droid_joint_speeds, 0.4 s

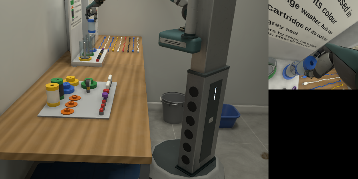R joints -13 51 59 32 0, 783 185 255, 0 0 -100, 97 23 0, 32, tips 15 14 124, 15 78 125, 6 45 63. Torso joints 727. Base. Camera -864 1358 518, 66 -65 -37, -69 -72 3

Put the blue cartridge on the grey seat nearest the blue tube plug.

[-0.03, 0.18, 0.03, -0.22, 0.00, 0.82, 0.000, 0.000, 0.000, 0.000, 0.000, 0.000, 0.000, 0.000, 0.000, 0.000, 0.000, 0.000, 0.000]
